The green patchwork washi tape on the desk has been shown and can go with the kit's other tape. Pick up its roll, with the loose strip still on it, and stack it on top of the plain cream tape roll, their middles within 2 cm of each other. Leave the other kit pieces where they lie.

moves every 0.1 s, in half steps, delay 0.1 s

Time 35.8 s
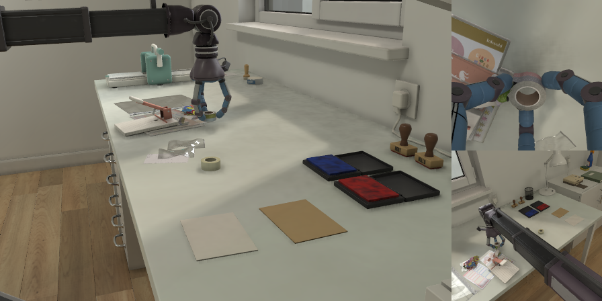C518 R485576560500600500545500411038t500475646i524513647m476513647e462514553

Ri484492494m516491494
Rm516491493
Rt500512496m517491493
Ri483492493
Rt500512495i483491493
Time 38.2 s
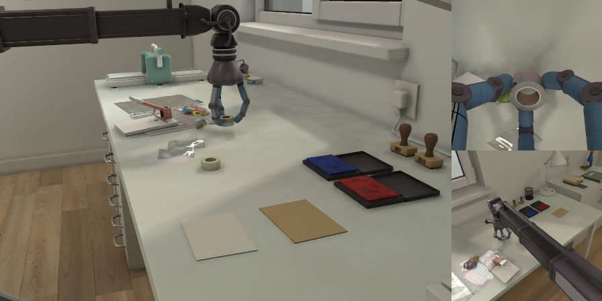C518 R498576546500600500544500410037t500475646i524513647m475513647e473514541

hold
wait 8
R500494500e500494500
R500480500e500480500
R500460500e500464500
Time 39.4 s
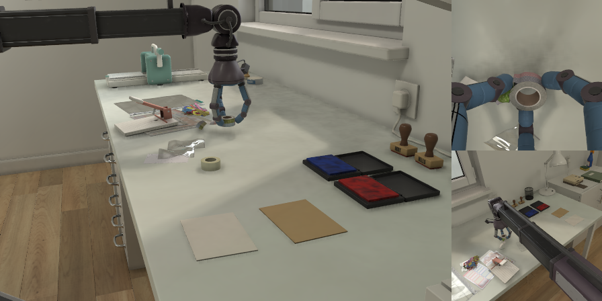C518 R498576546500600500544500410037t500476646i524513647m475513647e474514540

R500444500e500450500
R500434500e500444500
R500432500e500444500
R500434500e500446500
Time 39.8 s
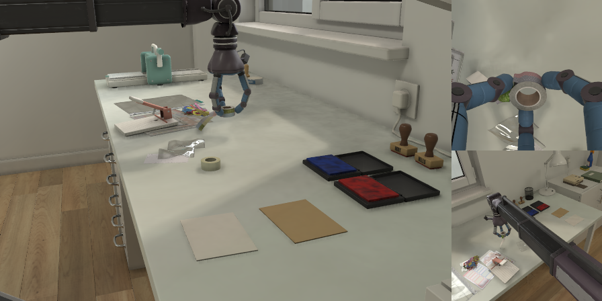C518 R498568546500600500544500410037t500476646i524513647m475513647e474506540

R500446500e500446500
R500462500e500464500
hold
hold
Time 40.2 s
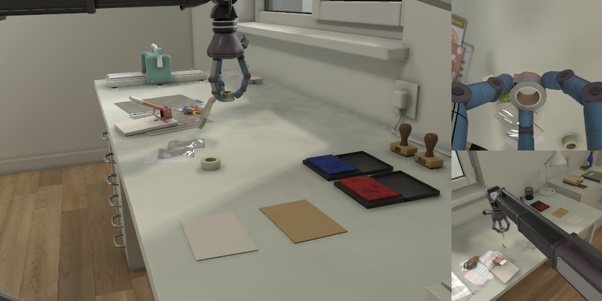C518 R498558546500600500544500410037t500476646i524513647m475513647e474497540

R500502500
hold
hold
hold
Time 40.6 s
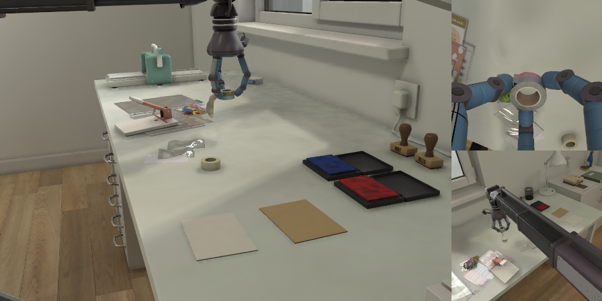C518 R498558546500600500544500410037t500476646i524513647m475513647e474496540

hold
hold
hold
hold
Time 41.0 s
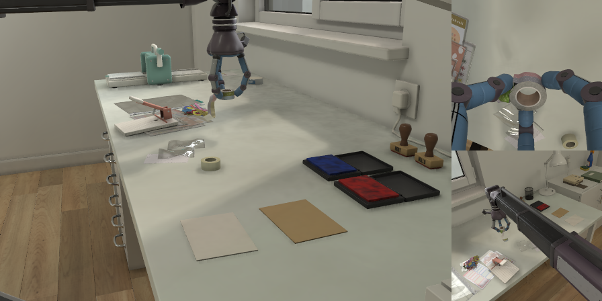C518 R498558546500600500544500410037t500476646i524513647m475513647e474496540

hold
hold
Rm519490492
Ri481491492
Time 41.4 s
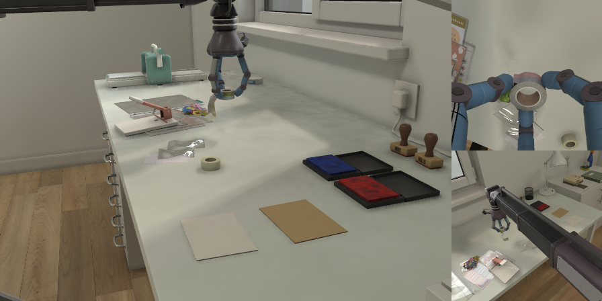C518 R498558546500600500544500410037t500476646i524512647m475513647e474496540

Rt500513495m520490491
hold
hold
hold
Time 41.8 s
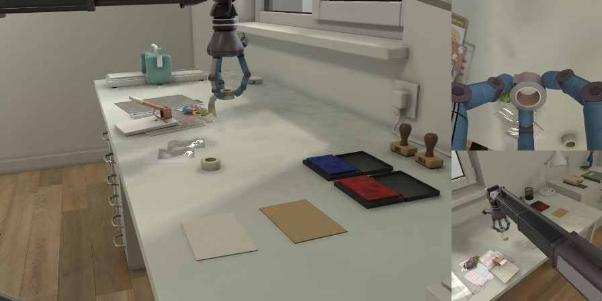C518 R498558546500600500544500410037t500476646i524512647m475513647e474496540

hold
hold
hold
hold
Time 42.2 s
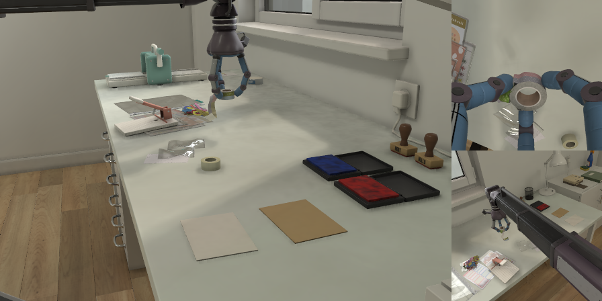C518 R498558546500600500544500410037t500476646i524512647m475513647e474496540

hold
hold
hold
hold
